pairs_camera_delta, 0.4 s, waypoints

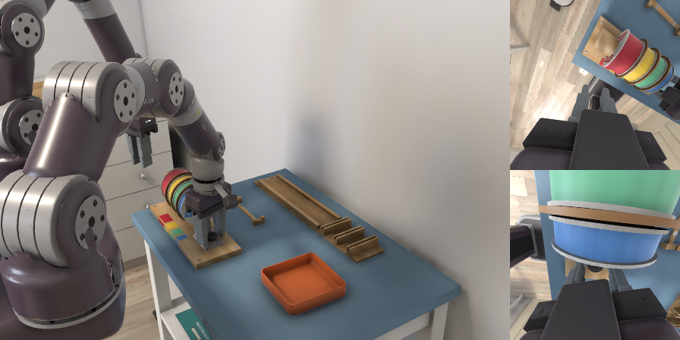R -100 146 1173, 0 88 48, 69 -35 64, 42. L -269 -24 1232, 5 90 44, 77 24 -59, 23. Base. Camera 681, -5 -90 -44

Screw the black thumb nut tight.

R: position x=+0 y=+0 z=+0 rotation rx=-3.5 ry=-30.5 rz=-18.7 grip=-1 | L: position x=+0 y=+0 z=+0 | base forward=+0 left=+0 turn_left=+0.0
